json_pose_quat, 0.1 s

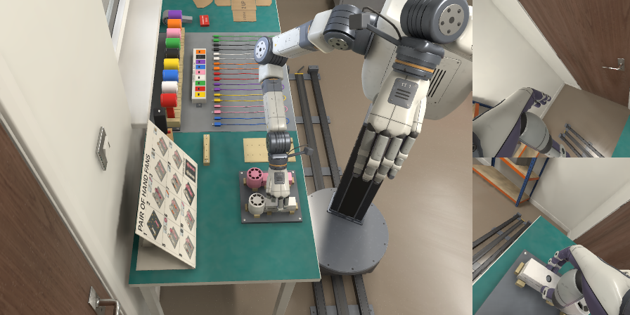R 329 -252 58, 2 2 -100, 89 45 2, 28, tips 15 25 124, 24 69 125, 7 69 125, -10 42 56, -22 42 51. L 597 -68 773, 0 0 -100, -100 0 0, 96, tips 15 12 123, 21 -106 124, 4 -106 125, -13 -107 122, -28 -104 102. Base. Camera 1110 -102 1342, -55 -23 -80, -41 91 2
{"right": {"position": [0.329, -0.252, 0.058], "rotation": [0.001, 0.526, 0.850, 0.013], "gripper": 0.028, "thumb": [0.015, 0.025, 0.124], "index": [0.024, 0.069, 0.125], "middle": [0.007, 0.069, 0.125], "ring": [-0.010, 0.042, 0.056], "little": [-0.022, 0.042, 0.051]}, "left": {"position": [0.597, -0.068, 0.773], "rotation": [0.000, -0.707, 0.707, 0.000], "gripper": 0.096, "thumb": [0.015, 0.012, 0.123], "index": [0.021, -0.106, 0.124], "middle": [0.004, -0.106, 0.125], "ring": [-0.013, -0.107, 0.122], "little": [-0.028, -0.104, 0.102]}, "base": [0.000, 0.000, 0.000]}

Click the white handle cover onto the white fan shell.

{"right": {"position": [0.329, -0.252, 0.053], "rotation": [0.002, 0.526, 0.850, 0.013], "gripper": 0.014, "thumb": [0.019, 0.059, 0.111], "index": [0.022, 0.051, 0.119], "middle": [0.006, 0.052, 0.118], "little": [-0.021, 0.041, 0.051]}}
